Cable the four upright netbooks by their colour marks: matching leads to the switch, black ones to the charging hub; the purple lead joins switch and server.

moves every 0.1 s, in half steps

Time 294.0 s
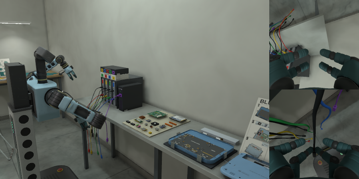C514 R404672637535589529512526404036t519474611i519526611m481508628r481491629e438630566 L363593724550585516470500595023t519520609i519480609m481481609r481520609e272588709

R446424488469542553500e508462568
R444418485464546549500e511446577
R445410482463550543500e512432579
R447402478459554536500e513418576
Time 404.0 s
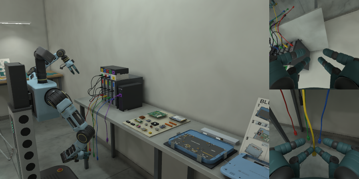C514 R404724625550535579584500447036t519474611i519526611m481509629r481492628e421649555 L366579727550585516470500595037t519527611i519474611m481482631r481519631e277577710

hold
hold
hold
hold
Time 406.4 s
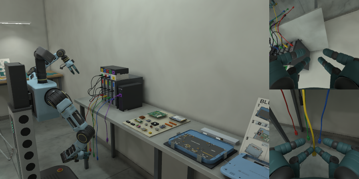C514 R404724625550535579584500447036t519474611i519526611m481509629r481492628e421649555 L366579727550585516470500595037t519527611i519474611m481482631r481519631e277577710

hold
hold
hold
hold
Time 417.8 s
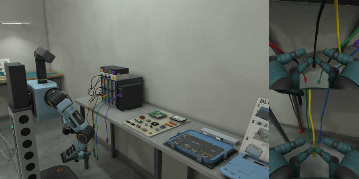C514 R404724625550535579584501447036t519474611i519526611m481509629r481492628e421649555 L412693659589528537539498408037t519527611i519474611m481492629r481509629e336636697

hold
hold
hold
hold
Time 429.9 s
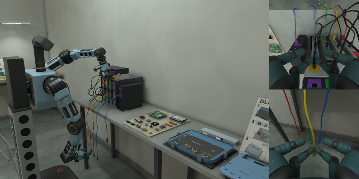C514 R404724625550535579584501446036t519474611i519526611m481509629r481492628e405637562 L447580655521596516439500580037t519527611i519474611m481492628r481509629e364537672

L515500514
L515500514
L516502516
hold
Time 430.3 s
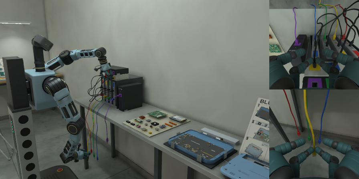C514 R404724625550534579584500446036t519474611i519526611m481509629r481492628e405637562 L448580656521597516439500580037t519527611i519474611m481492628r481510629e365538671

L513502513
L505502509
L499500503
L499500503
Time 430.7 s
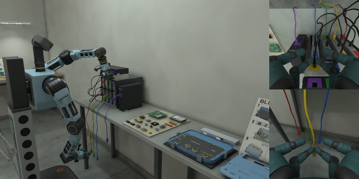C514 R404724625550534579584501446036t519474611i519526611m481509629r481492627e405637562 L448580656521596516439500579037t519527611i519474611m481492628r481510629e365538672

L499500503
hold
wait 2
Lm500490499r500511499
Lm500491498r500509498
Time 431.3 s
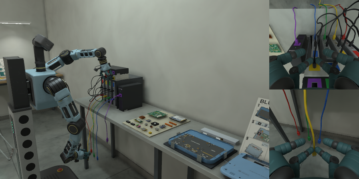C514 R404724625550535579584501446036t519474611i519526611m481509629r481492627e405637562 L447580656521596516439500580037t519527611i519474611m481491627r481511628e364538672

Lm500491498r500509498
Lm500490500r500508500
Lm500495503r500503503
Lm500499504r500499504
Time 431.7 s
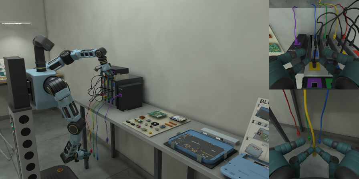C514 R404724625550535579584501446036t519474611i519526611m481509629r481492627e405637562 L448581656521596516439500579037t519527611i519474611m481480627r481521628e364538672

Lm500502503
Lm500502502
Lr500499501
hold
Lm500500501
hold
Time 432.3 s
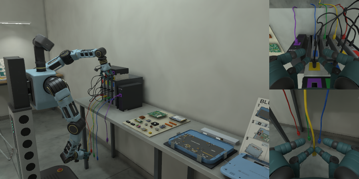C514 R404724625550535579584501446036t519474611i519526611m481509629r481492627e405637562 L448581656521596516439500579037t519527611i519474611m481482631r481518631e364538672

hold
R501478509504504514500e525490480 L489474493
R501452521507508531500e555476467 L475450489
R502420538511516549500 L450430502501504497500
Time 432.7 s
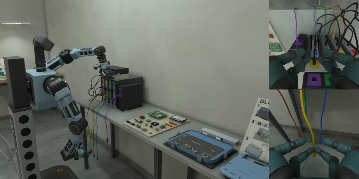C514 R404720627549538578582510444036t519474611i519526611m481509629r481492627e409635559 L446576655521596516439500580037t519527611i519474611m481481631r481518631e363536672

R497396553514520562500 L426428524501510495500e433448556
R490380564512524570500 L401442557500514493500e405452590
R484372570510524571500 L384462583500516493500e385466611
R478368572505526571500 L379484601500516493500e374488617
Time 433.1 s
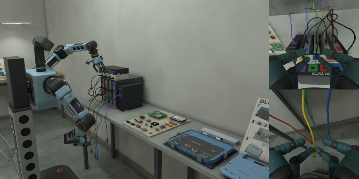C514 R403701637542552574563543435036t519474611i519526611m481509629r481492627e422628554 L430567664527595515446502584037t519527611i519474611m481481631r481518631e349528685

R474368569503528571500 L378496608501516495500e369504611
R469370565500532570500 L377502611503514493500e364520600
R464370561497534569500 L378504612503514493500e361534588
R460372554492536568500 L380506611503512493500e359548575
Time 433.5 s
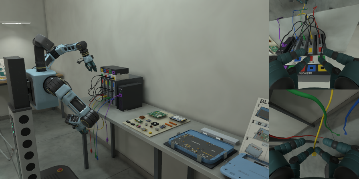C514 R398679648530568567527561426036t519474611i519526611m481509629r481492628e428622555 L411567683533593513453504588037t519527611i519474611m481481631r481518631e326530703

R457372549489536567500 L380506611505512492500e360558563
R457370542485538565500 L380506611507512491500e359568549
R458368535483542561500 L380506611507514489500e360578535
R458364527479546559500e491494590 L380504611507514489500
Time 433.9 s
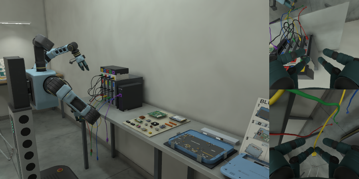C514 R391658655516582555486557419036t519474611i519526611m481509629r481492628e429621564 L391568702541590513461504592037t519527611i519474611m481481631r481518631e302541712

R460362522477548556500e483492601 L382504610509514488500
R464358517474552550500e475486610 L385506608512512488500
R469356511473556549500e481466616 L393508601512510488500
R475350508473560544500e499430619 L409506585509508492500
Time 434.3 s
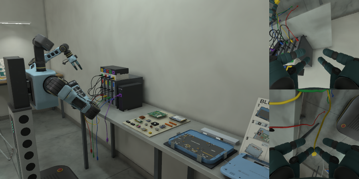C514 R385637657505591542451539422036t519474611i519526611m481509629r481492627e426619581 L375568718548586515467502594037t519527611i519474611m481481631r481518631e281557712

R481348507474562539500e515396615 L427502565507506496500
R490346506476566533500e524370602 L455500538
R496346505476570531500e525352585 L478500518503500501500
R502346508479572527500e521346567
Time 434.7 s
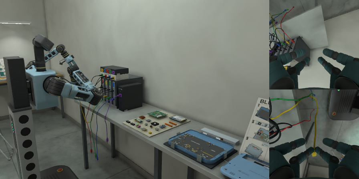C514 R382609659498596527417513446036t519474611i519526611m481509629r481492627e430600598 L366569727550585516470500595037t519527611i519474611m481481631r481518631e275564710

R509348511483574522500e516342546 L497498499
R515354514488576519500e513342525
R522362517491576517500e507344508
R528374523497578514500e504346488
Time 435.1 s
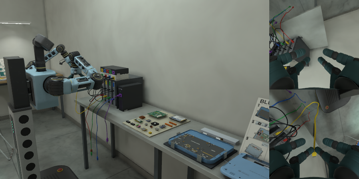C514 R385585661497598520401500486036t519474611i519526611m481509629r481492627e432573604 L365569727550585516469500595037t519527611i519474611m481481631r481518631e275564710

R534386526500578512500e497356479
R540400532505578509500e489364469
R543416537509578507500e482378466
R549432543515576505500e480402467
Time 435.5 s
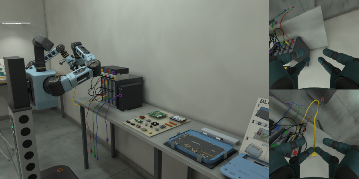C514 R392568667502598522405495531036t519474611i519526611m481509629r481492627e431550600 L365569727550585516469500595037t519527611i519474611m481481631r481518631e275564710

R554448547518576503500e480434482
R559470551524574502500e486464492
R561490555526572501500
R558510554525560499500
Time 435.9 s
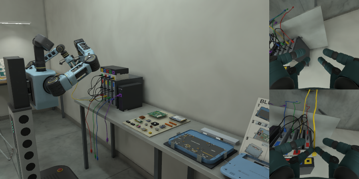C514 R402563677512594531427487567036t519474611i519526611m481509629r481492627e428541597 L365569727550585516469500595037t519527611i519474611m481481631r481518631e275564710

R556522550520546498500
R556530546513528499500
R552530541
R537522527
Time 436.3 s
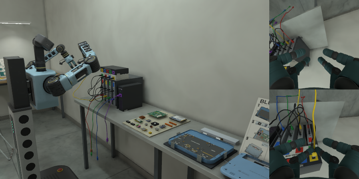C514 R411567685518592535439482577036t519474611i519526611m481509629r481492627e428543599 L365569727550585516469500595037t519527611i519474611m481481631r481518631e275564710

hold
hold
hold
hold
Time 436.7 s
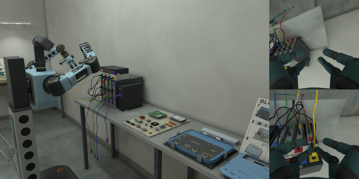C514 R412569686518592535439482577036t519474611i519526611m481509629r481492627e428544599 L365569727550585516469500595037t519527611i519474611m481481631r481518631e275564710

R501500497
hold
hold
hold
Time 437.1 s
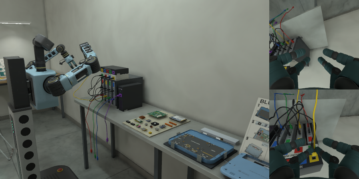C514 R413569686518592535439482577036t519474611i519526611m481509629r481492627e428545599 L365569727550585516469500595037t519527611i519474611m481481631r481518631e275564710

hold
hold
R500498496 L500498496
R499498494 L501496495
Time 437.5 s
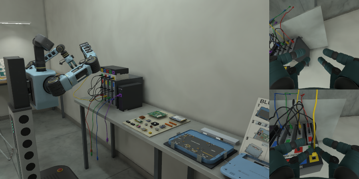C514 R413569686518592535439482577036t519474611i519526611m481509629r481492627e428545599 L365569727550585516469500595037t519527611i519474611m481481631r481518631e275564710

hold
hold
hold
hold
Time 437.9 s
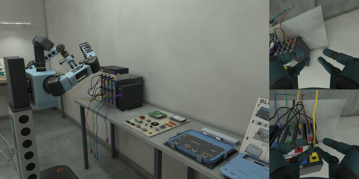C514 R412569686518592535439482577036t519474611i519526611m481509629r481492627e429544599 L366569727550585516469500595037t519527611i519474611m481481631r481518631e275564710

hold
hold
hold
hold
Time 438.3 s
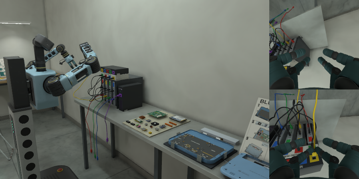C514 R412569686518592535439482577036t519474611i519526611m481509629r481492627e429544599 L366569727550585516469500595037t519527611i519474611m481481631r481518631e275564710

R505498501497498499500
R512496504496494500500
R516496507
R516498507
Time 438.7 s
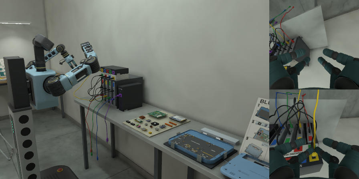C514 R414568687517593534437484576036t519474611i519526611m481509629r481492627e428545600 L366569727550585516469500595037t519527611i519474611m481481631r481518631e275564710

R513500506498500501500
R513500506
R511498507
R514498508
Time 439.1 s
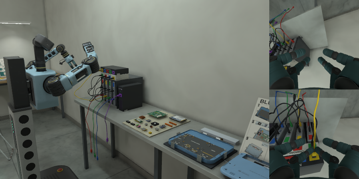C514 R417568689516593533437484576036t519474611i519526611m481509629r481492627e427545601 L366569727550585516469500595037t519527611i519474611m481481631r481518631e275564710

R514498508
R513498506
R509500504
R507500503
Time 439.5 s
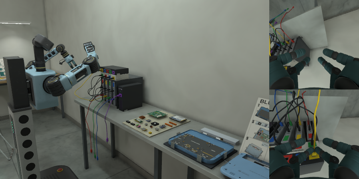C514 R418568690516593533437484576036t519474611i519526611m481509629r481492627e426545602 L365568727550585516469500595037t519527611i519474611m481481631r481518631e275564710

hold
hold
hold
hold
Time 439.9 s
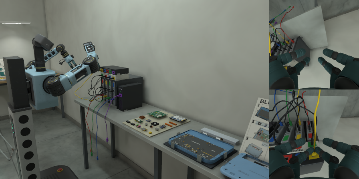C514 R418568690516593533437484576036t519474611i519526611m481509629r481492627e426545603 L365568727550585516469500595037t519527611i519474611m481481631r481518631e275563710

hold
R509502504
R513502506
R517504509
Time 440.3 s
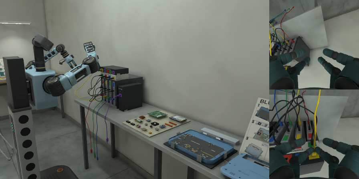C514 R418568690516593533437484576036t519474611i519526611m481509629r481492627e426545603 L365568726550585516469500595037t519527611i519474611m481481631r481518631e275563710

R519504512
R519504512
R519504512
R521506515
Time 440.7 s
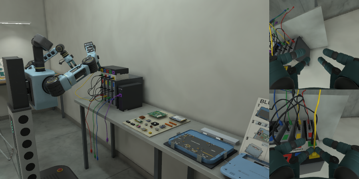C514 R419568691516593533437484576036t519474611i519526611m481508629r481492627e425546604 L365568726550585516469500595037t519527611i519474611m481481631r481518631e275563710

R524506516
hold
R523506514
R514502508
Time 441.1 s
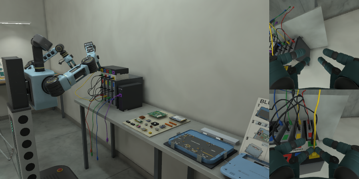C514 R419568691516593533437484576036t519474611i519526611m481508628r481492627e424546604 L364568726550585516469500595037t519527611i519474611m481481631r481518631e275563710

R504500500e504492491
R502498499 L508504505
hold
hold
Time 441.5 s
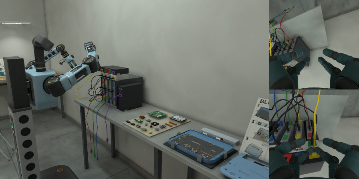C514 R419568691516593533437484576036t519474611i519526611m481508628r481492627e425545603 L366569727550585516469500595037t519527611i519474611m481481631r481518631e275564711

hold
hold
hold
Rm500485492r500514493
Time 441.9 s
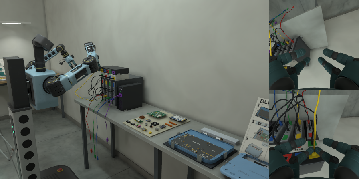C514 R419568691516593533437484576036t519474611i519526611m481508628r481492627e425545603 L366569727550585516469500595037t519527611i519474611m481481631r481518631e275564710

Rm500510499r500488500
Rm500509498r500490499
Rm500509498r500491498
Rm500511499r500490500
